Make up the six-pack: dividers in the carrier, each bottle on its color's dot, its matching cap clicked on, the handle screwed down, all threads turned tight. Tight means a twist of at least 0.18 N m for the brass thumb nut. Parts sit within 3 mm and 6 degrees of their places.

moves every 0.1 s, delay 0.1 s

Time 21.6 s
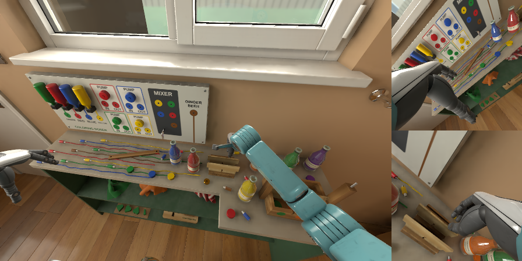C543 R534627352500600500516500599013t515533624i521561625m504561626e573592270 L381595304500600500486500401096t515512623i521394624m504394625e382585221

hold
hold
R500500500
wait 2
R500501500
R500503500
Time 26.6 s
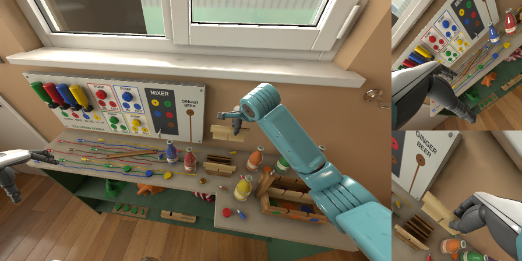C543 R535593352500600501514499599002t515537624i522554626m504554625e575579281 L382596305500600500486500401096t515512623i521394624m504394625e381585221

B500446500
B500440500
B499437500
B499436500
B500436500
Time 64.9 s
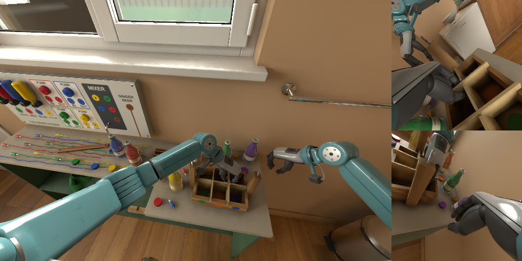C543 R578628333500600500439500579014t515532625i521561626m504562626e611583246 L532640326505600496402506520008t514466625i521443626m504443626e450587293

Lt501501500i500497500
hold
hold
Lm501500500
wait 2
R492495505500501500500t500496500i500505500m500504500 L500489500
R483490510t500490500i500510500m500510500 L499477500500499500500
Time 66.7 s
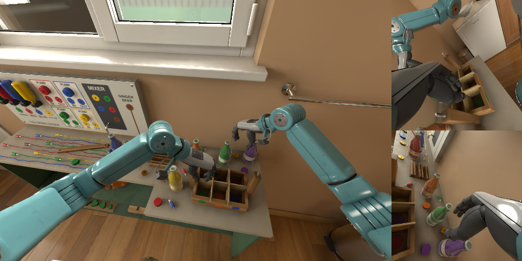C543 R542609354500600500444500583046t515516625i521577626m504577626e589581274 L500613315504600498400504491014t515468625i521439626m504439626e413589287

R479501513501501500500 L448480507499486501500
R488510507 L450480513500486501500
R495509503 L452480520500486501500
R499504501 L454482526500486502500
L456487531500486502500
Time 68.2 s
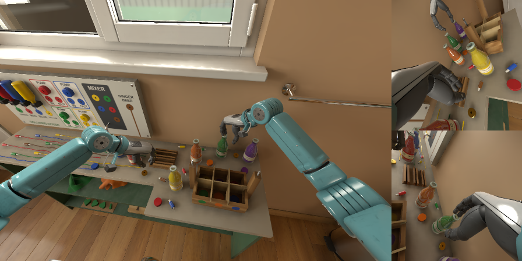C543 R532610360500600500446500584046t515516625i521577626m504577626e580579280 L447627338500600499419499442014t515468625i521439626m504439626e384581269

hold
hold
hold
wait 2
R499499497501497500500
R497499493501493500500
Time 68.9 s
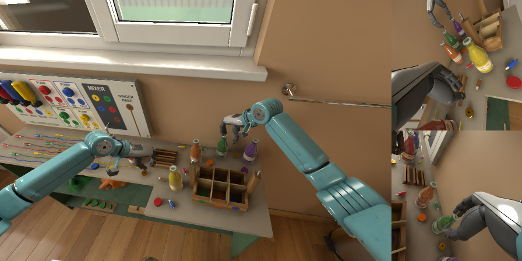C543 R532610360500600500446500584046t515516625i521577626m504577626e580579280 L447630338500600500419500442014t515468625i521439626m504439626e384582268

R496499490502490499500 L500500500
R495499489503487499500
R495498494503485499500
R497498501503483499500
R498498513503483498500
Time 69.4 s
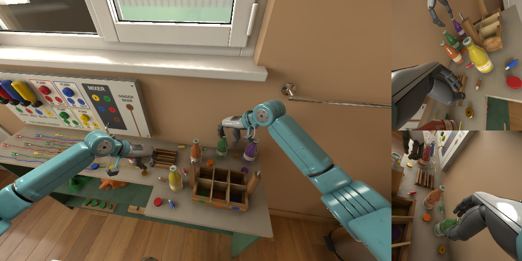C543 R530609357501600505431497572046t515516625i521577626m504577626e582580278 L447630338500600500419500442014t515468625i521439626m504439626e384582268

R499498524503483498500
R500498529503485498500
R501499527503487498500
R501503520503491499500
R501506512502495499500
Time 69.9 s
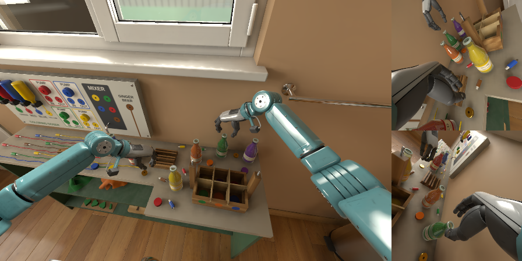C543 R530609367502599510413497550046t515516625i521577626m504577626e575570287 L447630338500600500419500442014t515468625i521439626m504439626e384582268

R501505505
R500502502500499500500
hold
hold
hold
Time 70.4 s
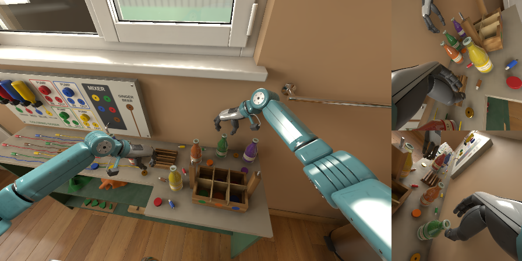C543 R530610371502599511411496545046t515516625i521577626m504577626e571568289 L447630338500600500419500442014t515468625i521439626m504439626e384582268

R500501499
R500504499501500500500
R501509500
R501515500
R500519500
R499520500
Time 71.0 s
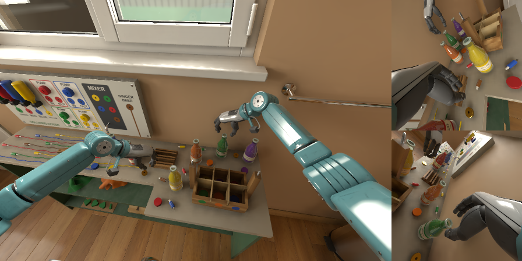C543 R530614371502599512411496545046t515516625i521577626m504577626e571569288 L447630338500600500419500442014t515468625i521439626m504439626e384582268

R499516500
R500513500
R501507500
hold
R500500500
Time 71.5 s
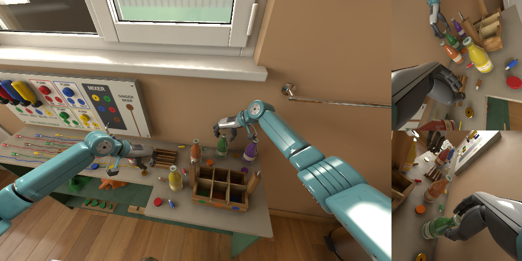C543 R530621371502599512411496545046t515516625i521577626m504577626e569571288 L447630338500600500419500442014t515468625i521439626m504439626e384582268

Rt500505500i500496500m500496500
Rt500507500i500494500m500494500
R500500500i500494500
Rt500506500i500493500m500494500
Rt500505500i500493500m500494500
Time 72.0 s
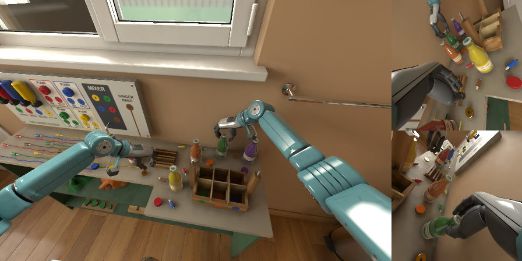C543 R530621371502599512411496545033t515523625i521571626m504572626e569571288 L447630338500600500419500442014t515468625i521439626m504439626e384582268

Rt500505500i500493500m500494500
Rt500506500i500493500m500494500
Rt500506500i500493500m500494500
Rt500500499i500498499m500494499
Rt500503499i500496499m500499499
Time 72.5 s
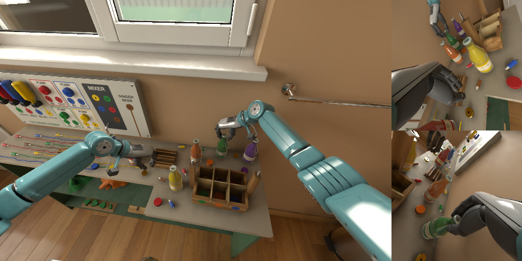C543 R530621371502599512411496545020t515528625i521563627m504563626e569571288 L447630338500600500419500442014t515468625i521439626m504439626e384582268

Rt501510498i500493498m500498499
Rt501517496i499489497m500497498
Rt502520494i499487496m500494498
hold
Rt502518495
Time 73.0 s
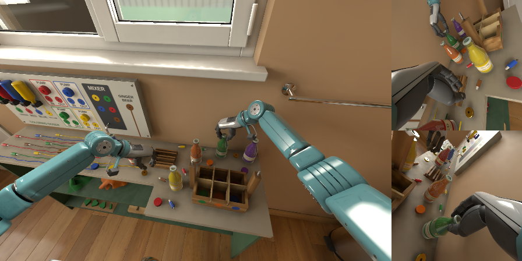C543 R530621371502599512411496545018t515530625i521562626m504563625e569571288 L447630338500600500419500442014t515468625i521439626m504439626e384582268

Ri499486496
hold
hold
hold
R500496498
R500492495
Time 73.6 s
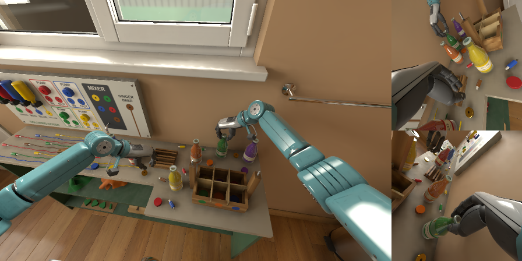C543 R530621371502599512411496545018t515529625i522562626m504562626e569571288 L447630338500600500419500442014t515468625i521439626m504439626e384582268

R498486488
R496481480
R495476474500499500500e525508488
R493469470500498500500
R490462469499495500500
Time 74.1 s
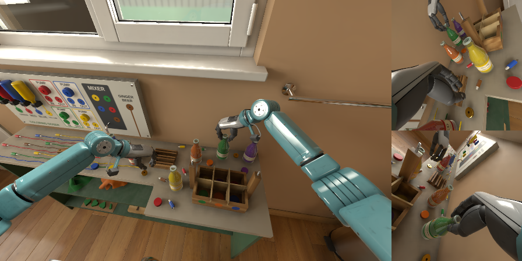C543 R529613362502599513411496545018t515529625i522561626m504562626e577575283 L447630338500600500419500442014t515468625i521439626m504439626e384582268

R486460468499492500500
R481462465499488500500
R478466461500485500500
R476470457500483501500
R474474455499482501500
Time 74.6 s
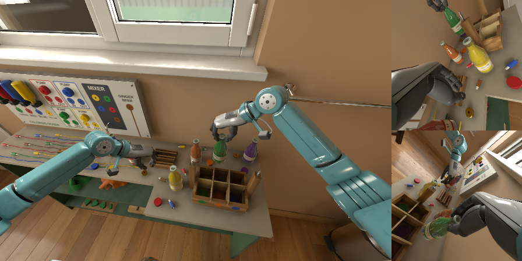C543 R520595343500599513404497527018t515529625i522561626m504562626e584574281 L447630338500600500419500442014t515468625i521439626m504439626e384582268

R474480455499482500500
R474485456500483500500
R477495461500485501500
R482505468499487501500
R488513478499491500500
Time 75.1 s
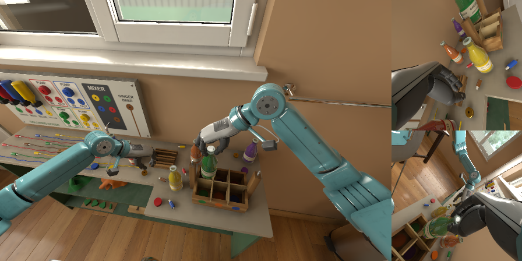C543 R508589322496599512400496499018t515529625i522561626m504562626e583575281 L447630338500600500419500442014t515468625i521439626m504439626e384582268

R492517487500495500500
R496514494
R499510498
R500504500
hold
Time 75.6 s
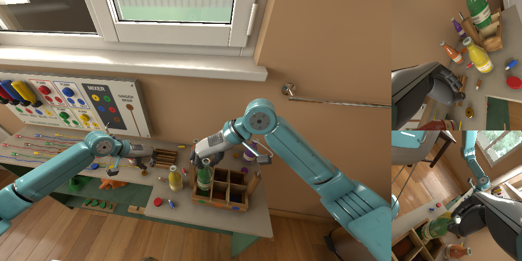C543 R505596317495599512400496493018t515529625i522561626m504562626e582580278 L447630338500600500419500442014t515468625i521439626m504439626e384582268

R500499500
hold
hold
R500500500
R500502500
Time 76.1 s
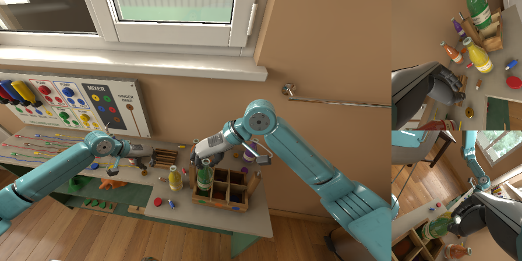C543 R505596317495599512400496493018t515529625i522561626m504562626e582580278 L447630338500600500419500442014t515468625i521439626m504439626e384582268

R500506499500500501500
R500511499
R500517499
R500521500
R500524500
